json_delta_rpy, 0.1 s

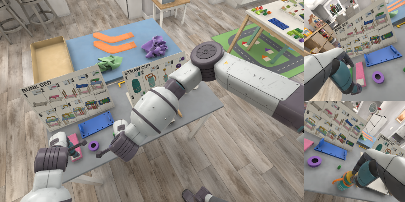R 597 74 134, 2 -1 -100, 86 -50 2, 0, tips 22 44 152, 25 69 155, 9 56 79. L 714 292 157, 0 0 -100, -100 0 0, 47, tips 21 -12 153, 21 -104 155, 8 -55 93. Camera 312 146 896, 38 -37 -85, -69 -72 1

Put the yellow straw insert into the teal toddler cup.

{"right": {"position": {"x": 0.8, "y": -0.2, "z": -2.7}}}
